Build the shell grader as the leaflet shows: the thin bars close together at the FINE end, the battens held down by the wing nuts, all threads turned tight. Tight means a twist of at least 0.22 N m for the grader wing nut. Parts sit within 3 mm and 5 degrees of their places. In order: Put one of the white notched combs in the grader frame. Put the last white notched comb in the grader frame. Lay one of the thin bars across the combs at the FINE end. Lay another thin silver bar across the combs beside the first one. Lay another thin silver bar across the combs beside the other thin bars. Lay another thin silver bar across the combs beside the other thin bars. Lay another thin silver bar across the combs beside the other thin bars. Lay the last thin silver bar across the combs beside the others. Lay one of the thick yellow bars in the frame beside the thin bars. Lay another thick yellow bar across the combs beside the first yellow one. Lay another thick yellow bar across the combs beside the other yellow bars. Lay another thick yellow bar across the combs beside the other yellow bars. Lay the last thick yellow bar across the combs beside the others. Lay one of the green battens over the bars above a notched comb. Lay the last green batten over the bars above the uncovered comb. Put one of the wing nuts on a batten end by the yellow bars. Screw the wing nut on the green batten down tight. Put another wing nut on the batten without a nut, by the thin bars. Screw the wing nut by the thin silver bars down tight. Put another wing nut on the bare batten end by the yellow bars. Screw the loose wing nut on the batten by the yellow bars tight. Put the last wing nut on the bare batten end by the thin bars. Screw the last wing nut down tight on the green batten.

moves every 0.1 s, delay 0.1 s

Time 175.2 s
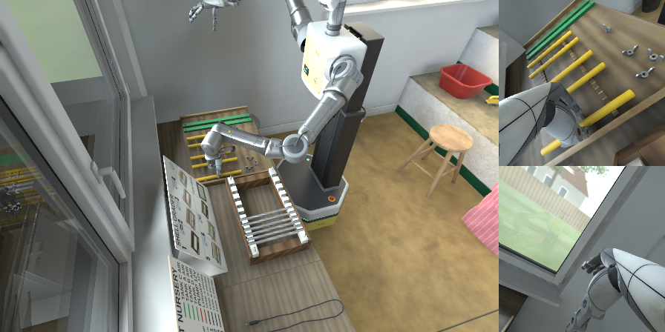C546 R443650641458590488410457490104t509490633i525612635m507613635r489613631e542604717 L463765489509593465524464410003t516463634i517436635m507453577r489456568e547705470

Lt501490497m500500497r500500497
Lt501490497m500500497r500500497
Lt501490497m500500497r500499497
Lt501490497m500500497r500499497
L501498500
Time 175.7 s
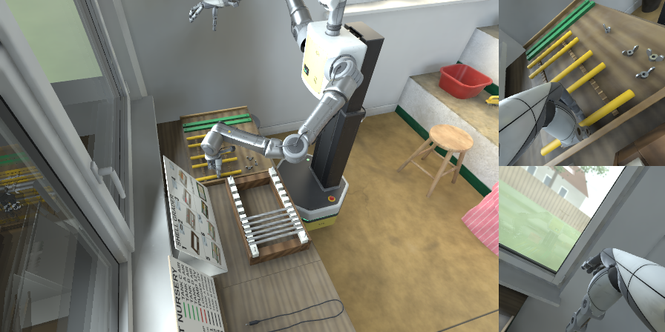C546 R443650641458590488410457490104t509490633i525612635m507613635r489613631e542604717 L463765489509593465524464410003t516463634i517436635m507452573r489456564e547705470

L501493500t501490497m500500497r500499497
L502486500
L508478500t501490497m500500497r500499498
L516471500
L526464500t501490497m500499498r500499499
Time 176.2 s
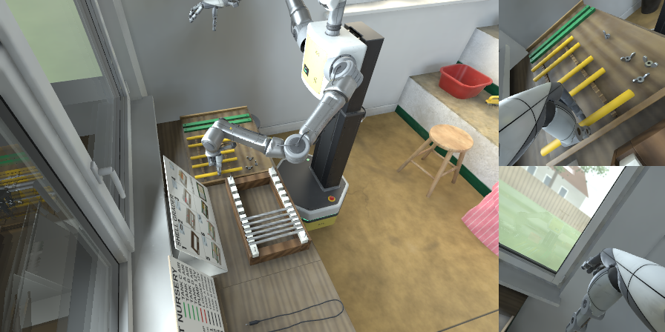C546 R442650642458590488410457490104t509490633i525612635m507613635r489613631e542604717 L466757489509593465524464410003t516463634i517436635m507452569r489454560e550703466

L534460499t501490497
L538460492t501490497
L540464484t501490497
L539473473t501490497
L537483463500499498500t501490497
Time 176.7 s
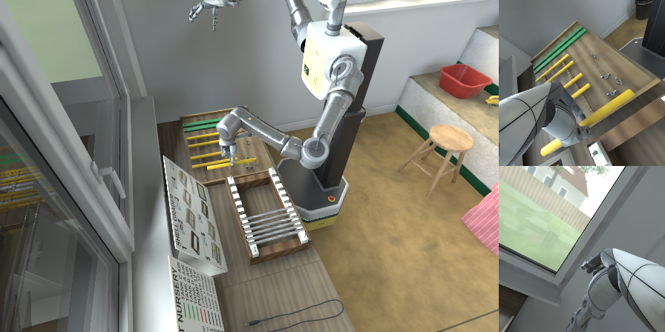C546 R443650641458590488410457490104t509490633i525612635m507613635r489613631e542604717 L484738482508593465524464410003t516463634i517436635m507451568r489454560e566696452

L534492456499499498500t501490497i502511496
L532497453t501490497
L532499452499499499500t501490497
L532499452499499499500t501490497
L531499453498499499500t500490497
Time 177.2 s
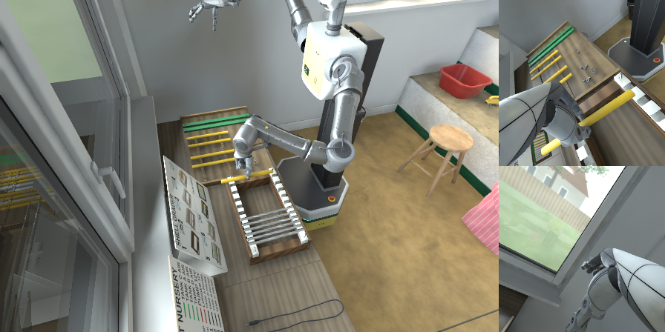C546 R443650641458590488410457490104t509490633i525612635m507613635r489613631e542604717 L501736457510593463525462411003t516463634i517436635m507451568r489454560e585688443

L530499453498499499500t500490497i501510497
L528503457t500490497
L526508462499499499500t501490497
L519515473t501490497
L513521484t501490497
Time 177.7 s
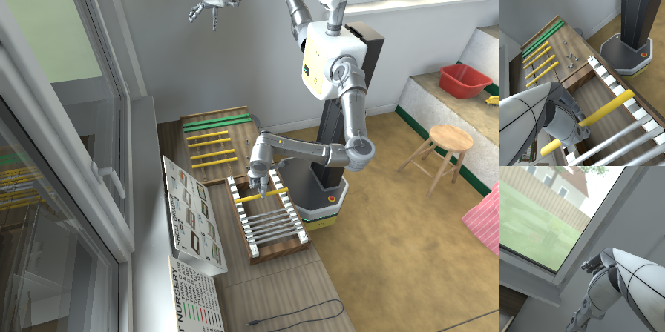C546 R443650641458590488410457490104t509490633i525612635m507613635r489613631e542604717 L514740435511592462526461412003t516463634i517436635m507451568r489454560e597684440

L508521492t501490497
L505516496t501490497
L502508500t501490497
Lt501490497
L501498501499500500500t501490497
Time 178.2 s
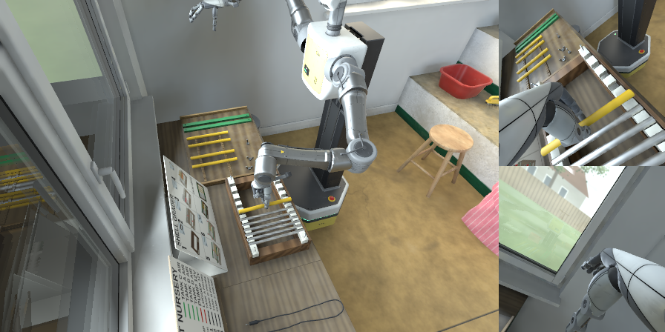C546 R443650641458590488410457490104t509490633i525612635m507613635r489613631e542604717 L516748432511592462526460412003t516463634i517436635m507451568r489454560e599686441

L501498501t500490497
L501499501t500490497
L500500501499500502500t500490497
L500502501499501503500t500490497
L501503501499501503500t500490497
